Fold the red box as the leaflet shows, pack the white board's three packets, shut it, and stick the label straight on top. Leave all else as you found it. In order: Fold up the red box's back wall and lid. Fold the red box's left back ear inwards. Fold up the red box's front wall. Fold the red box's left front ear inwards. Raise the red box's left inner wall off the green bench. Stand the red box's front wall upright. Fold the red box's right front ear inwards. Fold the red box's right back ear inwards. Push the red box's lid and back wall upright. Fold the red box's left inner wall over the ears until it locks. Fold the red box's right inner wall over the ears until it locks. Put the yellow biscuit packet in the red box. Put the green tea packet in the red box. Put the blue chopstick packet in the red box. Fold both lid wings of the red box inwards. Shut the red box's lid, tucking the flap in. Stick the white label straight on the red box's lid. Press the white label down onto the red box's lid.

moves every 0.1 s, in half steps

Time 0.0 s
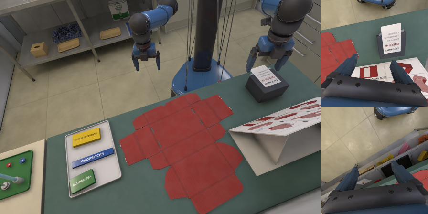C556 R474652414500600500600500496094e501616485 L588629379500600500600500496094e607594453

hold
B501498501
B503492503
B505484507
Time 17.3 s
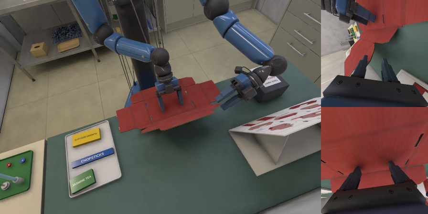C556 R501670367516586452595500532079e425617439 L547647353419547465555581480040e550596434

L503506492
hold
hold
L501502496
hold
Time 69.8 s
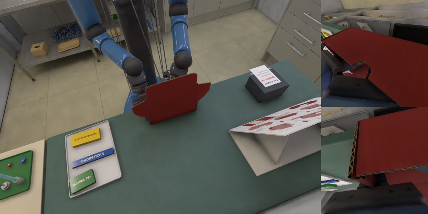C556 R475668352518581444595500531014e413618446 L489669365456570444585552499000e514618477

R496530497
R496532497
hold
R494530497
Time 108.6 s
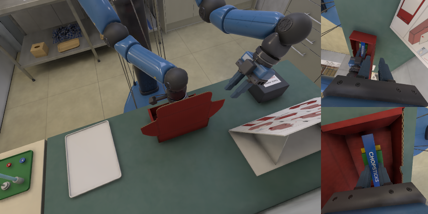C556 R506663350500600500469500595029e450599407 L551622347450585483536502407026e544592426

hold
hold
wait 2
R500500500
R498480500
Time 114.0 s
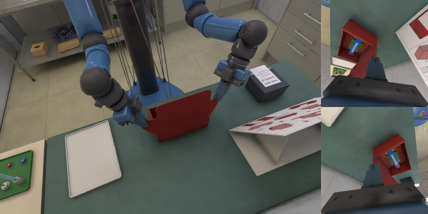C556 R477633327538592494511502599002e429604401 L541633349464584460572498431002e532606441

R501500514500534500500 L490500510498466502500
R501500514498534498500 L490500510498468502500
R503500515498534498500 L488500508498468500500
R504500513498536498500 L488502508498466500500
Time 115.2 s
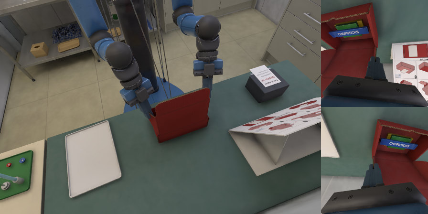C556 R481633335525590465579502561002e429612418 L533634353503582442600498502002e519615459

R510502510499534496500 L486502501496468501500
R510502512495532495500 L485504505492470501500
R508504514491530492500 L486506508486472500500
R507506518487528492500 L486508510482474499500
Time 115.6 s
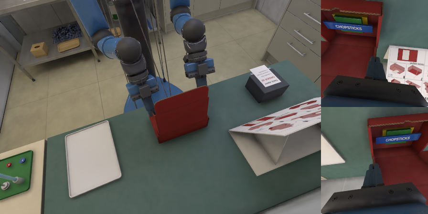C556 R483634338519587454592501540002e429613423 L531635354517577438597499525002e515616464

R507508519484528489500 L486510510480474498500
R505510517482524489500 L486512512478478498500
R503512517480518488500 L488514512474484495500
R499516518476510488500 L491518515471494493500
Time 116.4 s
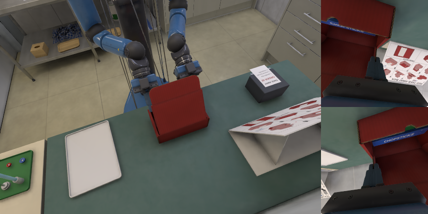C556 R482642345523558422596497526002e414618446 L527642360532542415593503537002e514618488

R494524511467496492500 L500526514470504487500
R494524509470494495500 L502526513474506485500
R493522507472492499500 L502524511478508486500
R495516505480494500500 L499518508485506491500
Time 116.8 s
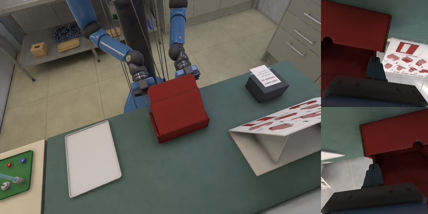C556 R481647347529539413595500532002e406618453 L527647363531522407595500531002e515618495

L497508504494502497500
hold
hold
R502498500500500500514
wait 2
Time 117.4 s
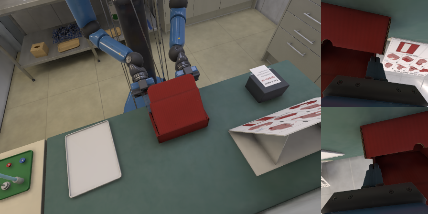C556 R481647348529537412595500532002e405618454 L527647363531520407595499531002e515618495

hold
hold
hold
R496494511
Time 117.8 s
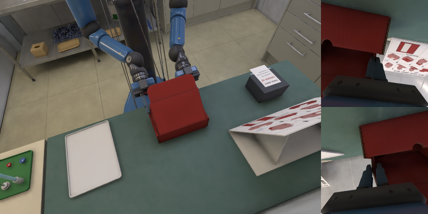C556 R481647348529537412595500532016e405618454 L527647363531520407595499531002e515618495

R485478548500498502500
R480458580501494508503
R488442587502484521500
R507434576502474533508
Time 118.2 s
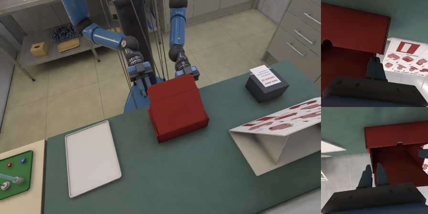C556 R478637364533542415591510540023e395616460 L526647363531521407595499531002e515618495

R527438552502466543500
R544446528503462549504
R554452514503460551500
R555454510503460551505
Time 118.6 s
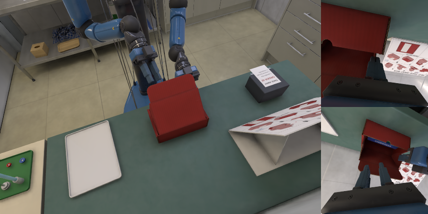C556 R488625370537556426567539563033e400617455 L526647363531521407595499531002e515618495

R552454507503462549500
R552454507503462549504
R552458505503460549500
R553466497503460549504
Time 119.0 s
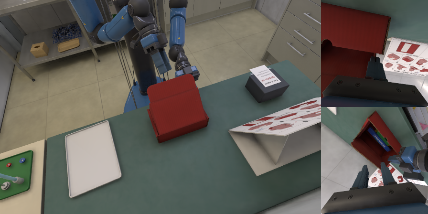C556 R499616372534571438528555579041e419618443 L526647363531521407595499531002e515618495

R554480483503462551500
R556494469503462551505
R558504462504462547500
R551512462503468541500
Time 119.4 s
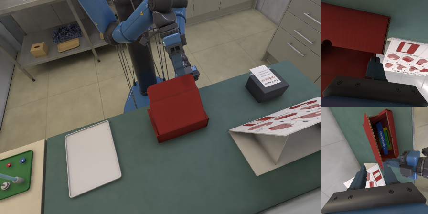C556 R511615365521583448484555582046e440612431 L526647363531521407595499531002e515618495

R534522469503480527500 L502502498500500500500
R516534480506492513503
R503544496511498506500
R499548508513498504505
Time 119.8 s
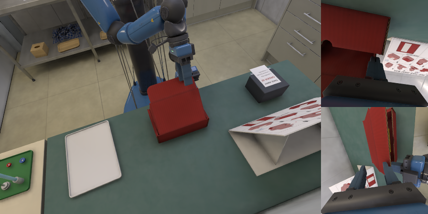C556 R515622362515588455472548583053e446609426 L527647363530520407595499531002e515618495

R497552506515500505500
R500556500515500505505
R501556494515500505500
R501550494513500504500
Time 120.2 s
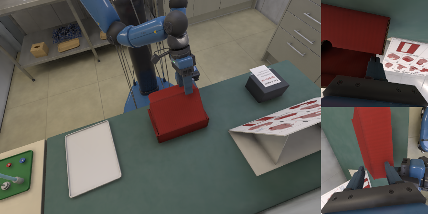C556 R515633362512593465470537588057e447608424 L527647363530520407595499531002e515618495

R500530498508500501500
R498508500
R498488500498502500500
R500474498496502499504 L500500500500500500514
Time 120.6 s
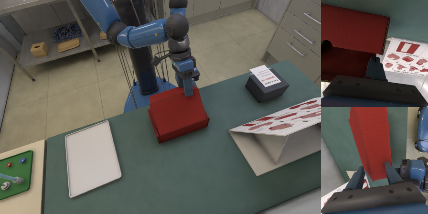C556 R515633362511594467471535589059e447608423 L527647363531521407595499531002e515618495

R501466496494500497500
R501468496494500497500 L496498509
R501482496 L490492533
R500494500 L489488553504502503517
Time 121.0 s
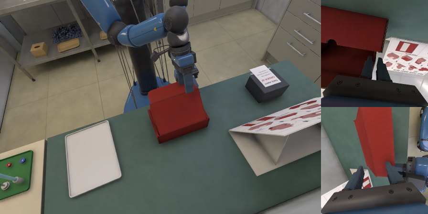C556 R515628361512593465471537588062e448607423 L525646367530521407595499531023e515617498

L500492555509506504500
L514496545513508504519
R500500500 L522500526514508502500
L523502510512508502500
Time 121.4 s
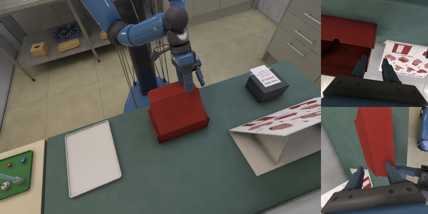C556 R515628361512593464471537588062e448607423 L529646376524531408597499525045e514615508

L521502506511506504500
L521502508511506504500
L521502508512508502500
L522502500510508502511
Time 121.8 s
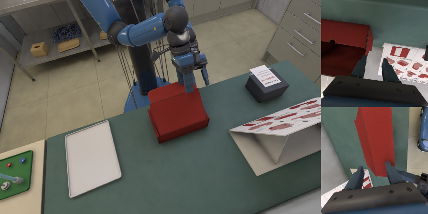C556 R515628361512593465471537588062e448607423 L533646377519539410598499520045e510615509

L532504477510508502500
L541506452509506504519
L540504434506504503500
L531506428502502500512
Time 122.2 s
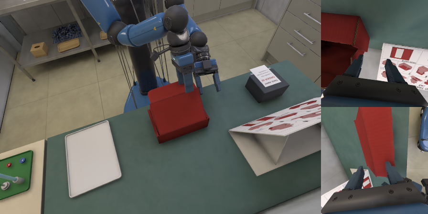C556 R515628361512593465471537588062e448607423 L542647366514544411599500516066e510617497

L513510439
L499514459
L489518480
L487520494
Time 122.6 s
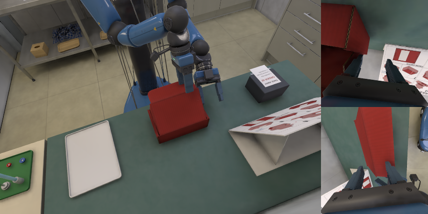C556 R515628361512593465471537588062e448607423 L541651358514544411599500516066e513618487

L491522503
L495524507
L497524508
hold
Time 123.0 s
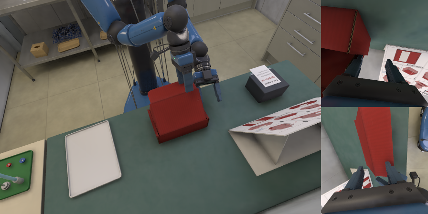C556 R515628362512593464471538588062e448607423 L540652358514541410599502516066e513618487

hold
R500518500502500500497
R499534504504500501492
R499540504504500503500
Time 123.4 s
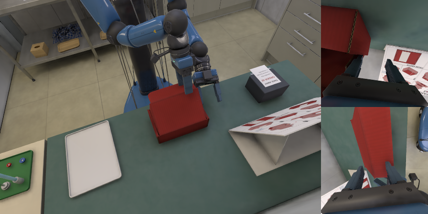C556 R514632362512593466471536589062e447608424 L540652358514541410599502517066e513618488

R500540500504500503489
R504538489
R508534477500500500481
R509532473496500497500
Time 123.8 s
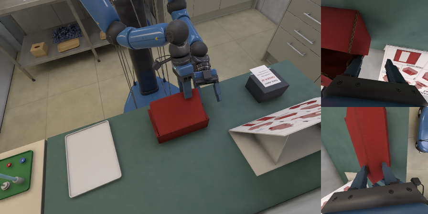C556 R515639361511594467470535589042e446608423 L540652358514541410599502516066e513618488

R507534475491500496495
R504532487483500495500
R500530498477500494500
R499528504473500491497
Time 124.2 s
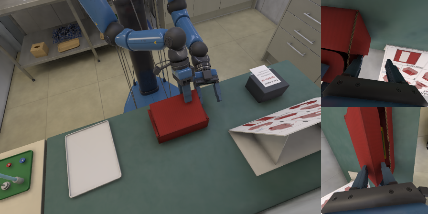C556 R515645360515588455472548583038e442611427 L540652358514541410599502516066e513618488

R499526506475500491500
R499518504485500495500
hold
hold
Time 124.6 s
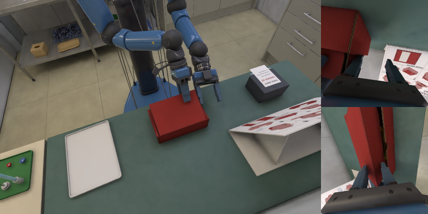C556 R515647361518583447474556578038e437614433 L540652358514541410599502516066e513618488

hold
R499508506506500501514
R495514517513500504520
R492520521519500505500
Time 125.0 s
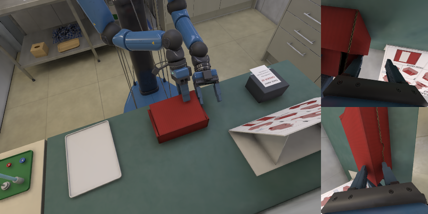C556 R514649364516586452473551582050e437614433 L540652358514541410599502516066e513618488

R495526517523500506500 L502518502
R496530509521500508500 L504502499
R499528504513500504500 L508482501507500495484
R500524502508500503500 L517468527
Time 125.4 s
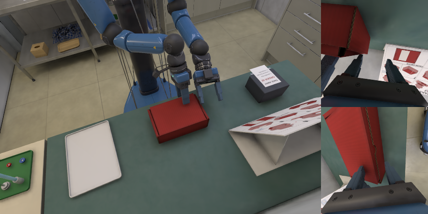C556 R513655366513592463471539587058e439613431 L541649359514543411599500516066e513618488

R500520502506500503500 L525468555502500498500
R500512502 L517480544
R500502502500500500481 L505492515
R500486500
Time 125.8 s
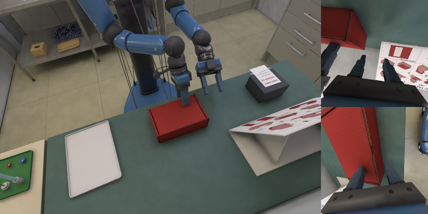C556 R513656367512593464471538588058e439612430 L544646366515544411599500516050e510618494

R500470498502500500461
R500462498 L500500498
R500462500500500500460
R500462502
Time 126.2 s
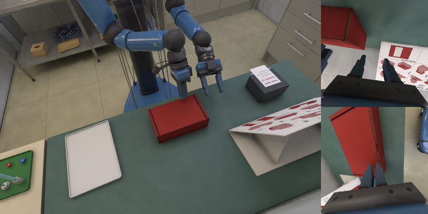C556 R513648366512593465470537588004e440612429 L544646366515544411599500516050e510618493

R500464502
R500478500
hold
hold
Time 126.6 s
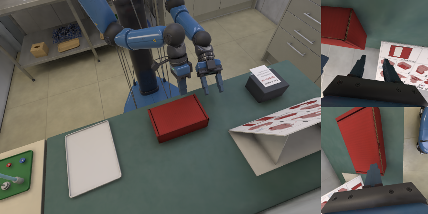C556 R513645367512593465470537588000e441611429 L544646366515544411599500516050e510618494

hold
hold
hold
R500498500
L502500502
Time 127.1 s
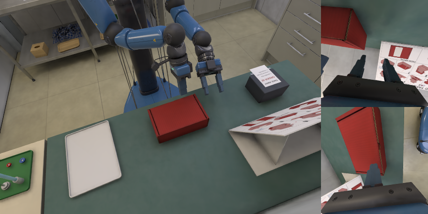C556 R513644367512593465470537588000e441611429 L544646366515544411599500516050e510618494

hold
hold
hold
R489492470504500501500 L520504526496500520496
R481486438508500501500 L540510550493498541492
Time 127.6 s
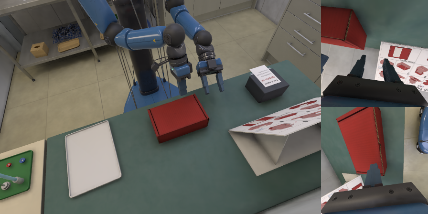C556 R512644364511593466470536588000e442611427 L546646368512544411598506516050e509618494

R478482421510500502500 L550512562489496551500
R477480415511500504500 L553512566488496555488
R475480412511500504500 L557508569488498557500
R475480412511500504500 L557508569486498558496
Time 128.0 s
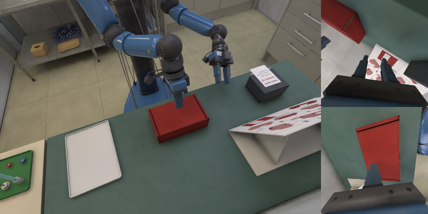C556 R507640346509596474470528591000e446605415 L558649383497538408588545516038e503617493

R479484435508500503500 L557508569487496559500
R491492472 L559508569488498557495
L561508570487498559500
L563510568488498559497
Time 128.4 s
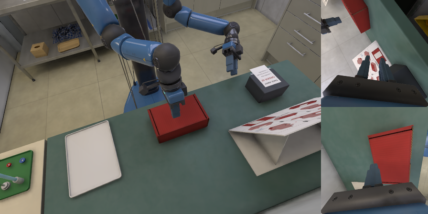C556 R504638337508597477469524592000e448601408 L571650398485524404559580511029e508618485

L568510561489498559500
L576510550489498559496
R500500500 L586510540489498559500
L594510533489498559500
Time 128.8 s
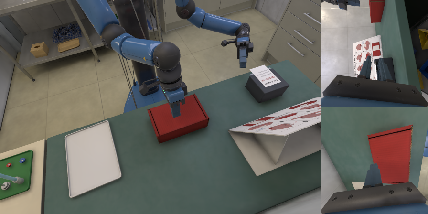C556 R505638337508597477469525592000e448601408 L588652410480507402519598503022e527617480

L571506523494498544500
L530502512
hold
L496498499500500500500
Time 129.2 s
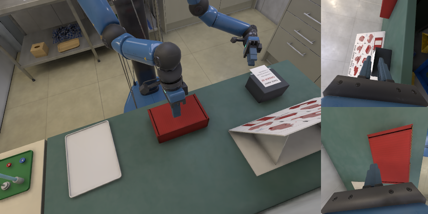C556 R505638337508597477469525592000e448601408 L597653413480500402500600500022e539615480

hold
hold
L506500489
L510500475
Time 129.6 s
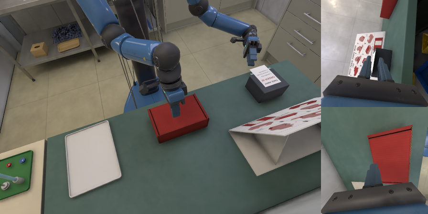C556 R505638337508597477469525592000e448601408 L597653412480500402500600500022e539615479

L512500470
L507500471
L507498473
L509500473
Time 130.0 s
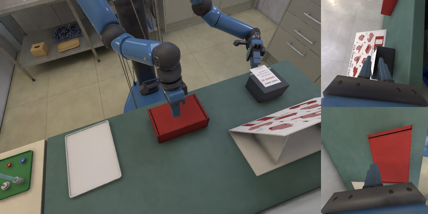C556 R505638337508597477469525592000e448601408 L599653406480500402500600500022e543614477

L507500481
hold
L500500500
L498500500500500500478
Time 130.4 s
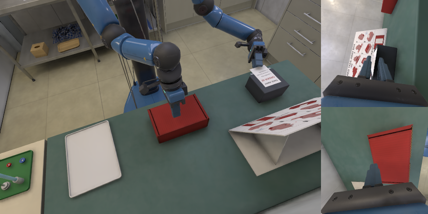C556 R505638337508597477469525592000e448601408 L600653403480500402500600500022e544613476

hold
L500498500
hold
hold
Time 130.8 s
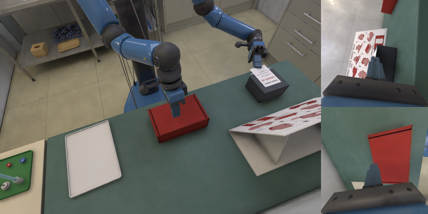C556 R505638337508597477469525592000e448601408 L600653403480500402500600500000e544613476

hold
hold
hold
L499500504
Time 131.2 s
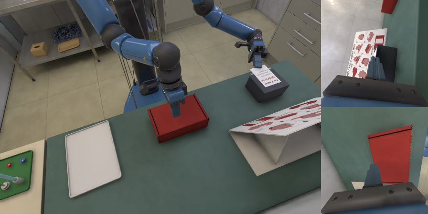C556 R505638337508597477469525592000e448601408 L600653403480500402500600500000e544613476

L496498511
L492496521
L492492525
L491488525
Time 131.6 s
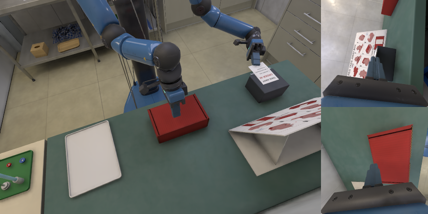C556 R505638337508597477469525592000e448601408 L599652407480500402500600500000e542614477

L491476525
L492462523
L492450521
L493448519
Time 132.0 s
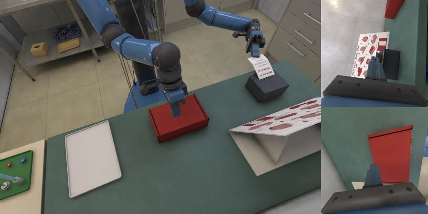C556 R505638337508597477469525592000e448601408 L597643412480500402500600500000e535616480

L496468511
hold
hold
hold
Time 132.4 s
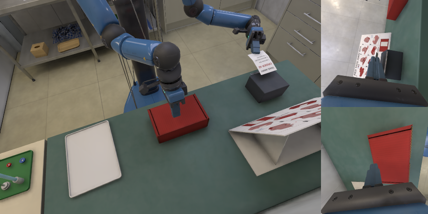C556 R505638337508597477469525592000e448601408 L597640413480500402500600500000e533616480

hold
L462484475
L426470450
L411466441
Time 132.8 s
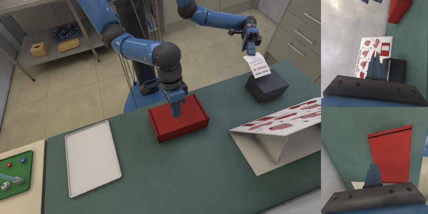C556 R505638337508597477469525592000e448601408 L587637406480500402500600500000e525618481

L411464441
L411466441
L413468444
L412474446
